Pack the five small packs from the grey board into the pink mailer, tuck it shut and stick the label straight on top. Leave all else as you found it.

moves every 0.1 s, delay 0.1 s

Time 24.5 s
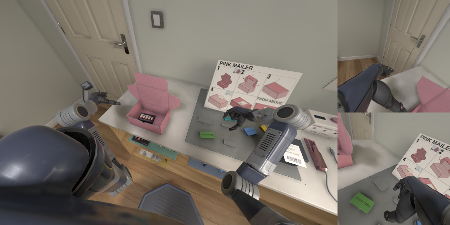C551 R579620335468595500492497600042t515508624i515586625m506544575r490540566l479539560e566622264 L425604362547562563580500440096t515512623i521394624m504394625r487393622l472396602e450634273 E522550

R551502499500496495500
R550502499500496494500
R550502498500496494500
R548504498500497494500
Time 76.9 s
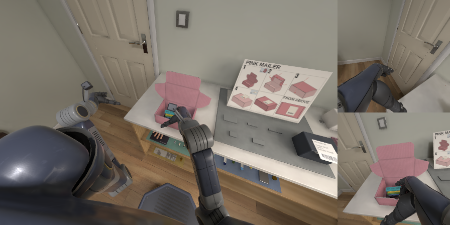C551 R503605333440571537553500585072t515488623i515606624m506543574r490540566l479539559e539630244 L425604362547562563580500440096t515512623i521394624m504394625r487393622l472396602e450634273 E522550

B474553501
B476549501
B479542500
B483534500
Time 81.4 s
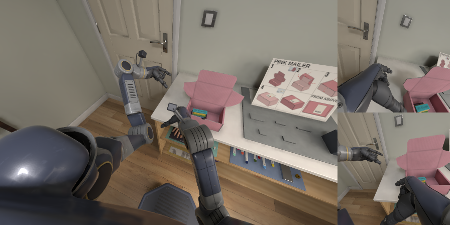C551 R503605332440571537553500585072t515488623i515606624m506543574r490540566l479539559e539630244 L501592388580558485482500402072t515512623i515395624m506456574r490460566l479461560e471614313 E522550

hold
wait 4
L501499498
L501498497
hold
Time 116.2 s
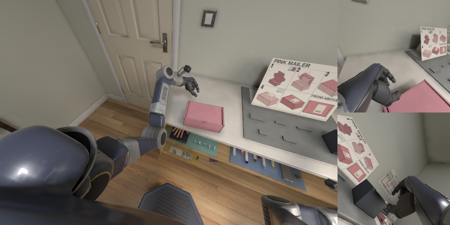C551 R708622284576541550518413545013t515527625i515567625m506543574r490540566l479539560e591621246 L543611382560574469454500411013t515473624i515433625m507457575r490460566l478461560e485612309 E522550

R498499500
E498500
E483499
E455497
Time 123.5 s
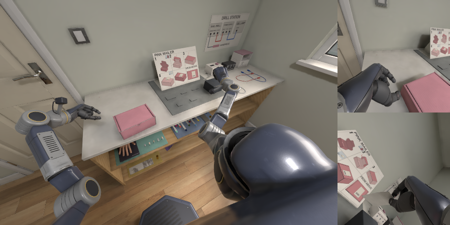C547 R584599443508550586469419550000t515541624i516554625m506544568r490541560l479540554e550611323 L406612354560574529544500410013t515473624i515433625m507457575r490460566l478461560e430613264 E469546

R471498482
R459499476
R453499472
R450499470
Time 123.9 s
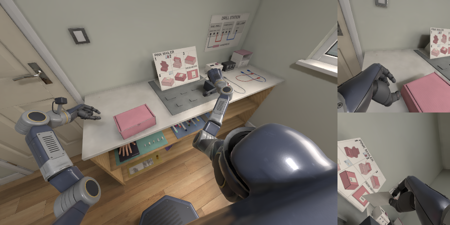C547 R570599435508550586468419550000t515541624i516554625m506544568r490541560l479540554e544618317 L406612354560574529544500410013t515473624i515433625m507457575r490460566l478461560e430613264 E469546

R449499470
R449499470t501505498i501496499m500500499
R449499470t501506498i501495499r499501499l500501499
R449500470t501507498i501494498m500501498r499501498
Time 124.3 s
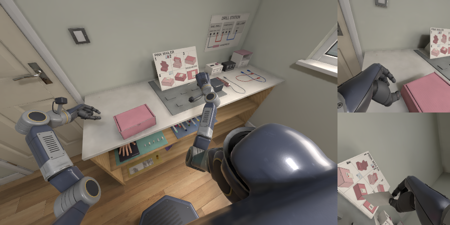C547 R550599424508550586469419550000t515542624i516554625m506544568r490541560l479540554e534628302 L406612354560574529544500410013t515473624i515433625m507457575r490460566l478461560e430613264 E469546

R450500471i501493498m500501498l500501498
R450499471t501507497m500500497r500501498l500501498
R450499470t501508497m500500497r500501498e483505471
R451500471e483503472
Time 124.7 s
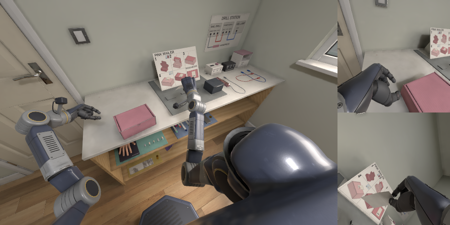C547 R525599409508550586468419550000t515542624i517553625m507544564r490542557l478542552e528633287 L406612354560574529544500410013t515473624i515433625m507457575r490460566l478461560e431613264 E469546

R451500472e484501474
R451500472
R451500471e486498476
R450500470e484496476
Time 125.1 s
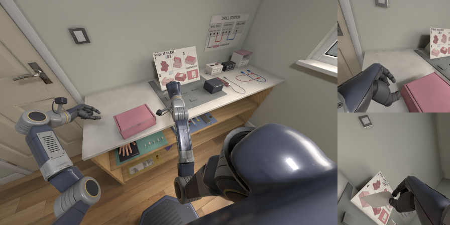C546 R507599398508550586469419549000t515542624i517553625m507545563r490543557l478542552e521633275 L406612354560574529544500410013t515473624i515433625m507457575r490460566l478461560e431613264 E469546

R450499470e476492474
R449499470500499500500e470488471
R448500470t501506498i501494498r500500499l500500499e468484469
R451502471t500504499i500497499m500500501r500499500l501500500e472483471
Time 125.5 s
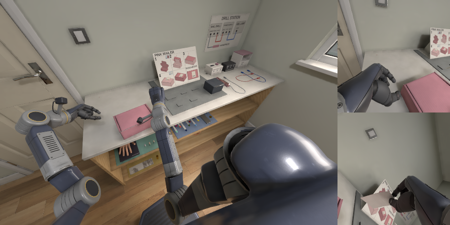C546 R485599386508549587469419549000t515542624i517553625m507545563r490543557l478542552e512630263 L406612354560574529544500410013t515473624i515433625m507457575r490460566l478461560e431613264 E469546

R455503473m500500503r500499502l501499502e482486478
R459504476t501504499r500499503
R464505479m500499503l500499502
R472505483
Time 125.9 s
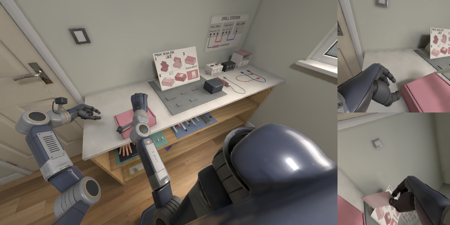C546 R462601373507550587468419549000t515542624i516553626m507545566r490542559l478541553e505625253 L407612354560574529544500410013t515473624i515433625m507457575r490460566l478461560e431613265 E469546

R479504486
R488503492
R496501497
hold
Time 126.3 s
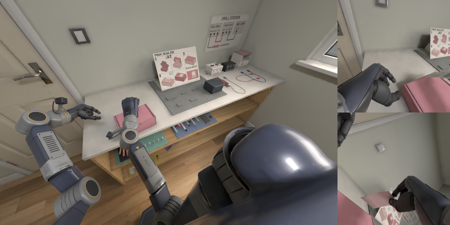C546 R454603368508549587468419549000t515542624i516553626m507544567r490541559l478541554e505625253 L407612354560574529544500410013t515473624i515433625m507457575r490460566l478461560e431613265 E469546

hold
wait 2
R502500500
hold
R502500500
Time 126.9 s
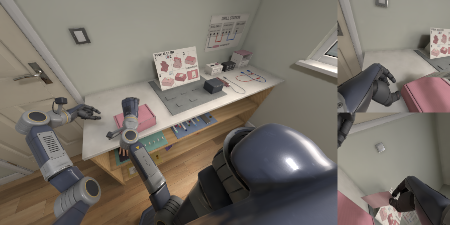C546 R454603368507550586468419549000t515542624i516553626m507544567r490541559l478541554e505625253 L407612354560574529544500410013t515473624i515433625m507457575r490460566l478461560e431613265 E469546

hold
hold
R501501499 L507500504
R501503499 L514501510500501500500
R501504499 L521502516
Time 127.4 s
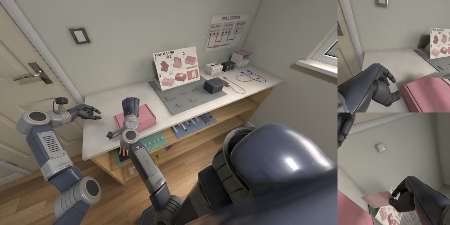C546 R454603368508550586468419549000t515542624i516553626m507544567r490541559l478541554e506625253 L407612355560574529544500410013t515473624i515433625m507457575r490460566l478461560e431613265 E469546

R501505499 L524502519500501500500
R501506499500499501500 L525501520
R501506499 L525501520500501500500
R501506499e503502500 L526502519
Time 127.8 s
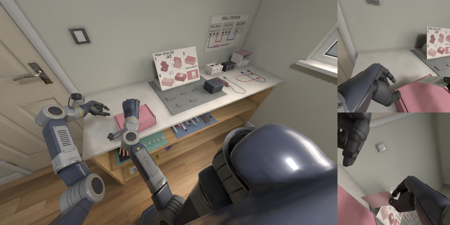C546 R454606368507550587468419549000t515542624i516553626m507544567r490541559l478541554e508627254 L417613363561574528542500409013t515473624i515433625m507457575r490460566l478461560e434612267 E469546

R501506499e502501500 L525502519501501501500
R501505499501500500500e504502501 L525502519
R501505498501500501500e506503502 L525502519500501500500
R503508496501499501500e510505502 L525504517500501500500
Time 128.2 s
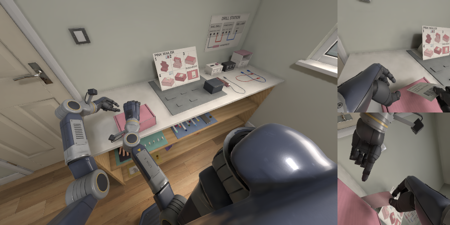C546 R454608368506549587468419549000t515542624i516553626m507544567r490541559l478541554e510628254 L426614371561574527541500409013t515473624i515433625m507457575r490460566l478461560e438609270 E469546

R504510494502499501500 L525506514
R506510492503500502500 L525507511
R506512490503500502500 L524508509
R506513490503500502500 L518510506
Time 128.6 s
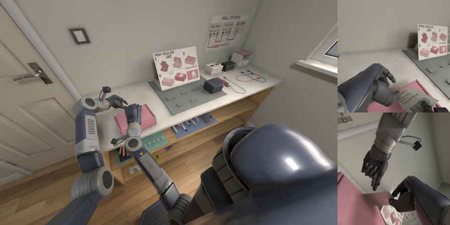C546 R455613366504547588470416546000t515542624i516553626m507544567r490541559l478541554e517631255 L439617379562574526540500408013t515473624i515433625m507457575r490460566l478461560e442608272 E469546

R505514491504500503500 L513511503
R505513493504500503500 L509511501
R503511495504500502500 L506510500
R502505497 L503510499
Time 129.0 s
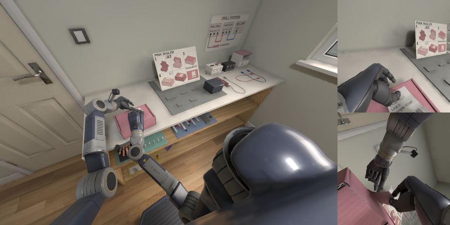C546 R457618363503542591473413541000t515542624i516553626m507544567r490541559l478541554e526634258 L445622381561574527540500408013t515473624i515433625m507457575r490460566l478461560e445609272 E469546

R501501498 L501510499
hold
L501504499
L501503499t497501500
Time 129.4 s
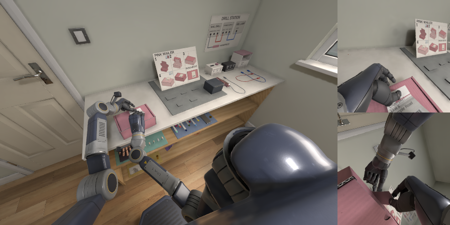C546 R458620362502540592474412539000t515541624i516553626m507544567r490541559l478541554e528634259 L446625382562574527540500408013t517473624i515433625m507457575r490460566l478461560e445610271 E469546

Lt496501500
hold
Lt495501500
hold
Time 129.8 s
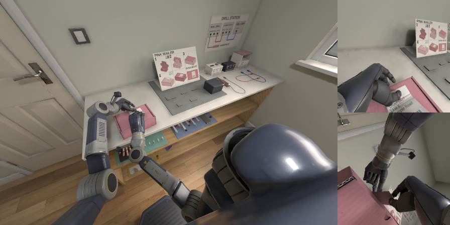C546 R458620362502540592474412539000t515541624i516553626m507544567r490541559l478541554e528634259 L446625382562574527540500408013t518473624i515433625m507457575r490460566l478461560e445610271 E469546

R500499499 Lt494501501
Lt494501501
Lt494501500
Lt493501500
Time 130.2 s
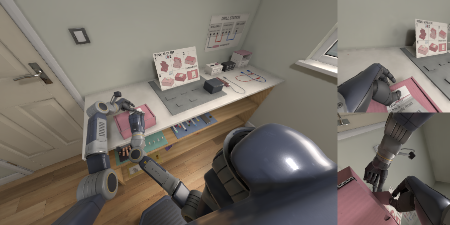C546 R458620362502540592474412539000t515541624i516553626m507544567r490541559l478541554e528634259 L446625382562574527540500408013t517473625i515433625m507457575r490460566l478461560e445609272 E469546

hold
Rt500502499i500499499r500500501 Lt493501500
Rt500501500i500499500r500500499 Lt493501500
Rt500498500i500501500r500500499
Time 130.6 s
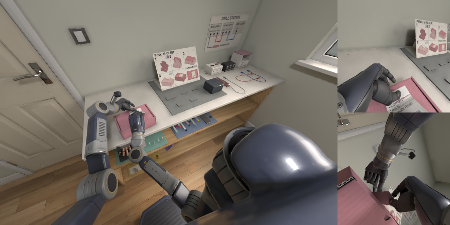C546 R458620362502540592474412539000t515541624i516553625m507544567r490541559l478541554e528634259 L446625382562574527540500408013t516473625i515433625m507457575r490460566l478461560e445609272 E469546

Rt500497500i500503500r500500499
Rt500496500i499504500 Lt492502499
Rt500492500i499508500m500500502r500500502l500500501
Rt500489500i499508500r500500503l500500502
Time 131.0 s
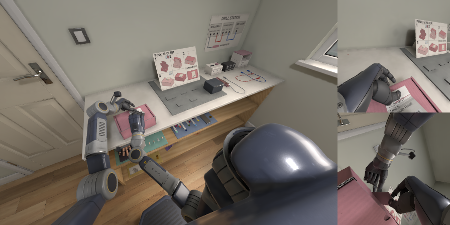C546 R458620362502540592474412539000t515538624i516556625m507544567r490541559l478540554e528634259 L446625382562574527540500408013t516473625i515433625m507457575r490460566l478461560e445609272 E469546

Rt500490500m500501503r500500504
Rt500493500m500501503l500500502
Rm500500502r500500502
Rt499498500m500500502r500500502l500500502 Lt492502500
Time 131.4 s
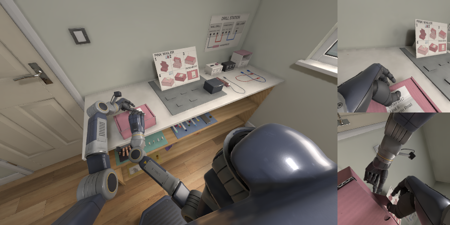C546 R458620362502540592474412539012t516527624i515564625m507544570r490541563l478540556e528634259 L446625382562574527540500408014t516474624i515433625m507457575r490460566l478461560e445609272 E469546

R501499497t499500500m500500502r500500502
R502499496
R502499496t498502499m499500502r500499501l501500501 Lt492501500
R502499496t498502499r500499501
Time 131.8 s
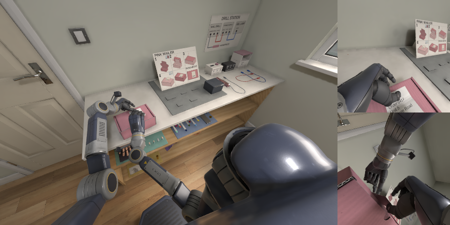C546 R458620361502540592474412539014t516525625i515564625m507544573r490541565l478540558e529634259 L446625382562574527540500408014t515474624i515433625m507457575r490460566l478461560e445609272 E469546

R503499495t498503499m500499501l501499501
R503499495t497503500 Lt493499499
R504499494
R505499493t497502500l500499501 Lt493498499
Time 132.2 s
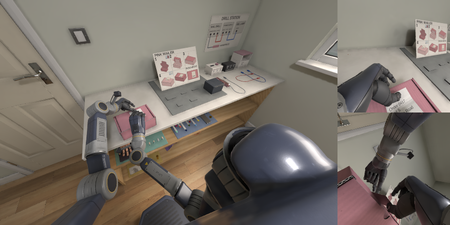C546 R459620360502540592474412539011t516528624i515564625m506543574r490540566l479540559e531635260 L446625382562574527540500408016t514476625i515433625m507457575r490460566l478461560e445609272 E469546

R505499492 Lt494497499
R506499490 Lt494496499
R507499488
R507500489t501500500 Lt495495499
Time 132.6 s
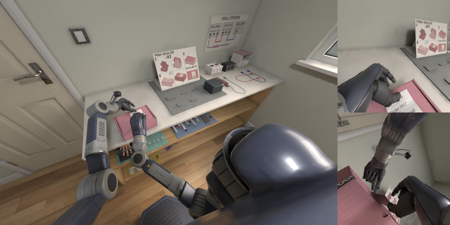C546 R461620357502540592474412539009t514530624i515564625m506543574r490540566l478539560e535636261 L446625382562574527540500408016t514476625i515433625m507457575r490460566l478461560e445609272 E469546

R506500492
R504500495 Lt495495499
hold
Lt495494499
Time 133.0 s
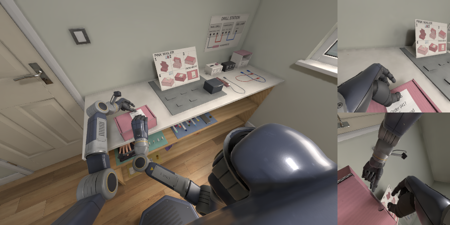C546 R463620353502540592474412539009t515530624i515564625m506543574r490540566l478539560e541636265 L446625382562574527540500408016t514476625i515433625m507457575r490460566l478461560e445609272 E469546

Lt496494499
hold
hold
Lt496494498
R500501500
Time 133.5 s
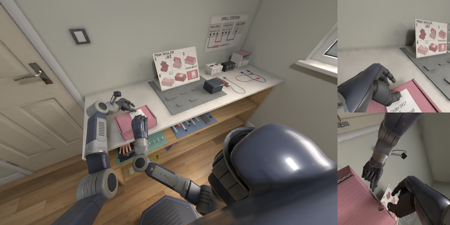C546 R463620353502540592474412539009t515530624i515564625m506543574r490540566l478539560e541636265 L446625382562574527540500408015t514475625i515433625m507457575r490460566l478461560e445609272 E469546

hold
R501500500 Lt496495499
hold
hold
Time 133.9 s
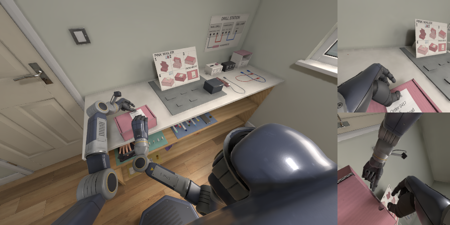C546 R463620353502540592474412539009t515530624i515564625m506543574r490540566l478539560e541636265 L446625382562574527540500408013t515473624i515433625m507457575r490460566l478461560e445609272 E469546

R500499501498497502500t500503500i500497500
R501497502495493503500i500496499l500500499 Lt496496499
R502496503493490503500i500497500l501500500
R502496503492487504500t500502499i500497499
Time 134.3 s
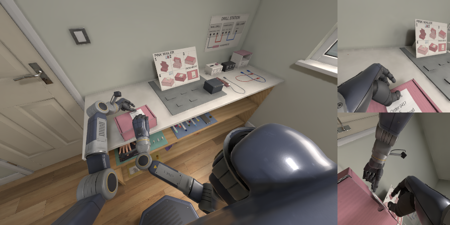C546 R463620354495544589473413542005t515532624i515561625m506543574r490540566l478539559e544636266 L446625382562574527540500408013t515473624i515433625m507457575r490460566l478461560e445609272 E469546

R503496504491486504500t501506498i501493498m500500497r500500498l500501498 Lt496497499
R503495504491486504500t500501500i500499500m499500500r500500501l500501500 Lt496497500
R502495504491487505500t500504499i500497499m500500499r500500499l500500499
R501496505491487504500t500504499i500496499m500500497r500500497l500500497
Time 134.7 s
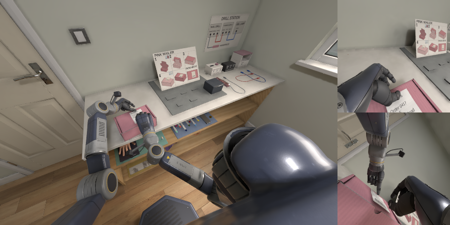C546 R463618355474555579469417547000t515535623i516557624m506543573r490540566l479539559e554635272 L446625382562574527540500408013t515473624i515433625m507457575r490460566l478461560e445609272 E469546

R498498508491488503500t500497501i500504501m500500501r500500501l500500501 Lt496498499
R495499513491490502500i499506502r500500502 Lt496498499
R492500513492493501500m500500502r500500502l500500502
R492502511495497500500m500500501
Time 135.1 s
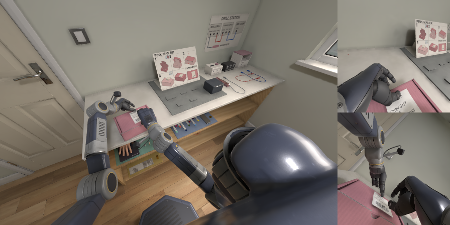C546 R461618360459564566464423553003t515534624i516560625m506543574r490540566l478539559e552635270 L445625382562574527540500408013t515473624i515433625m507457575r490460566l478461560e444609272 E469546

R492504510497499499500
R492503512
R493503512499500498500
R492506512498500498500 Lt496499500
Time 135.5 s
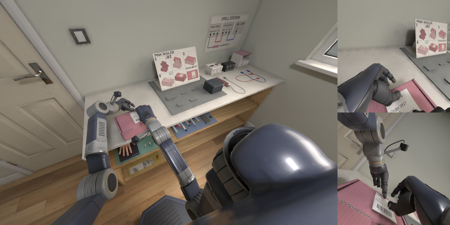C546 R458619365459567562463426556004t515533624i516561626m506543574r490540566l478539559e532635261 L446625382562574527540500408013t515473624i515433625m507457575r490460566l478461560e445609272 E469546

R492510511498500499500
R495510506498500499500
R500508499 L501505499
R505506493500500500500 Lt495499499
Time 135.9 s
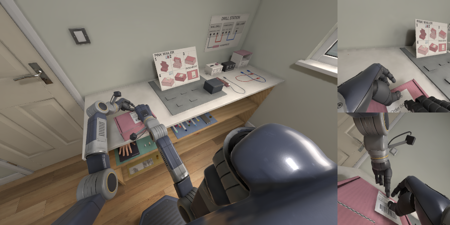C546 R455623368461570560461428558003t515534624i516561626m506543574r490540566l478539559e525634262 L446625382562574527540500408013t515473625i515433625m507457575r490460566l478461560e445609272 E469546

R507504489
R508503488t499495501
R509502488
R509501488t499493502
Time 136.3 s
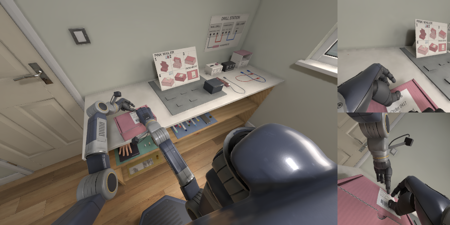C546 R458624364460569560461428558000t515537623i516561626m506543574r490540566l478539559e532635261 L446625382562574527540500408013t515473624i515433625m507457575r490460566l478461560e445609272 E469546

R508500489e542502521
R505501492t499492502e532500519
Lt495500500
Rt499492502
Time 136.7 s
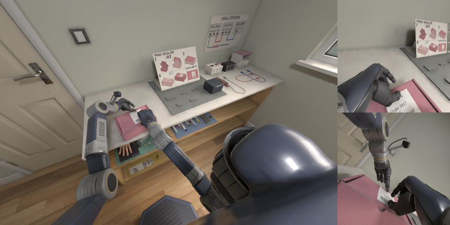C546 R461624360460569560461428557001t515536624i516561626m506543574r490540566l478539559e547636267 L445625382562574527540500408013t515473624i515433625m507457575r490460566l478461560e445609272 E469546

Rt499491502
L501504498
Rt500490502 L504499492t495500500
Rt500489502 L508494485
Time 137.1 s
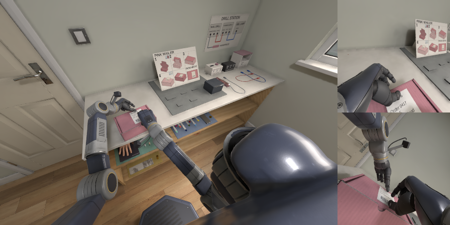C546 R461624360460569560462428557001t515536624i516561626m506543574r490540566l478539559e547636267 L446625381562574527540500408012t515472624i515433625m507457575r490460566l478461560e445609272 E469546

L511495481
Rt499488502 L512500481t502501500
L508506487t504501500
L503509495
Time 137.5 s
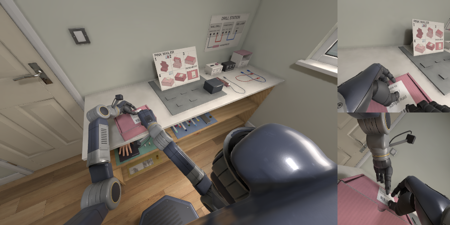C546 R461624360460569560462428557002t515535624i516561626m506543574r490540566l478539559e547636267 L450624374561574527540500408013t512473624i515433625m507457575r490460566l478461560e448615266 E469546

Rt499488503 L498507503t502501500
Rt499487503 L494505509
L492504512
L491504512t499495499i500501500m500500499r500500499l501500499
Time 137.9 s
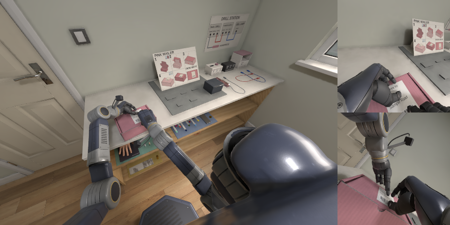C546 R461624360460569560462428557003t515534625i516561626m506543574r490540566l478539559e547636267 L449625377562574527540501408013t517475624i516437624m507457575r490460566l478461560e447615267 E469546

L493504508t499490498i500504499m500500497r500500497l501500497
Rt500486502 Lt498499500i499495501m499500500r500501500l501500500
Lt497502501i498491502r500500501l500500501
Lt496505501i497489502
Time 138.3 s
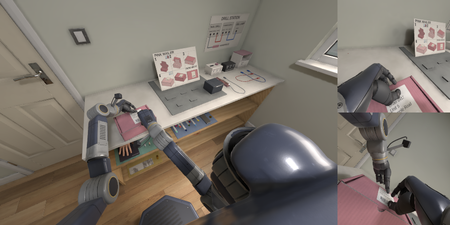C546 R461623360460569560462428557003t515534625i516561626m506543574r490540566l478539559e547636267 L447625379562574527540500408006t518470623i517440623m506457573r490460565l479461558e446612270 E469546

R500503500t499483501i499502500 L500502499t495508501i499492501
R500494500t499474500i499511500 L500493499t494519501i500489500
R502482500t500463498i500519500 L499481498t494527500i500486500
R511475503499497499500t500461495i500520500 L493472491500498500500t498519499
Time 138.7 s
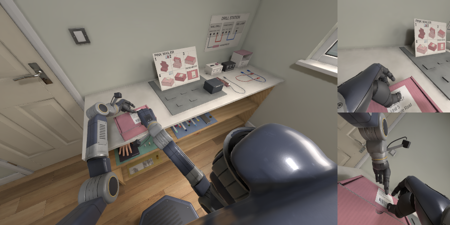C546 R461621360460569560461428558018t515522625i515567626m506543574r490540566l478539559e545636265 L447624379562574527540500408027t514483625i515424626m506457574r490460566l479461560e446612269 E469546

R521471508500493500500t501473495e475499497 L486470483500496500500t501505500
R527471511501491501500t503497499e475499504 L482474477500495500500t502497500
R532475513500489500500t502514503e467497510 L479478474500494500500
R534477513500487500500t501517503e458493520 L476481471500494500500t501497500
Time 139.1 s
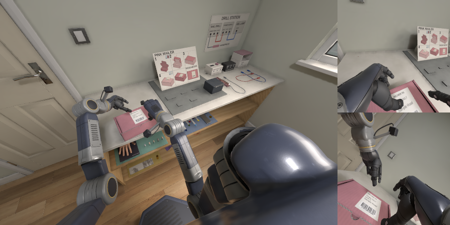C546 R471610364455570555455429554055t517494622i515584626m506543574r490540566l478539559e534636263 L441611371560574531546500411041t514493624i515416626m506457574r490460566l479461560e445613269 E469546

R537476515501487501500t500512502e452488535 L474481469500494500500
R539476516501486501500t498506501 L473481468500493500500
R536478515501487500500t498503500 L476482471500494500500
R531482512501490500500 L480485476499495500500
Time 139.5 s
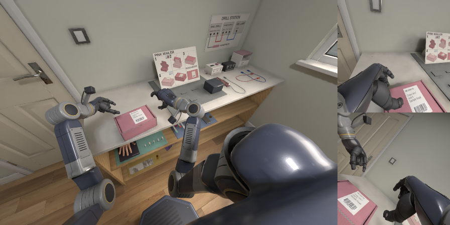C546 R486599371444569545446428543040t516509625i515584626m506543574r490540566l478539559e515631278 L429603358556574538555501417039t515491624i515416626m506457574r490460566l479461560e443616265 E469546

R519489507500494500500 L488491485499497500500
R507496501 L496496494
hold
hold
